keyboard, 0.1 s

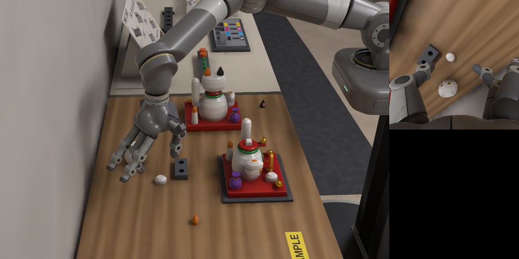R -100 815 1115, -3 100 -1, -76 -3 -65, 90, tips 0 -58 176, 30 124 157, 0 55 179, -30 124 157. Base. Camera 904, 0 54 84, 100 0 0

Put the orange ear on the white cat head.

> d14 f3 s22 e5
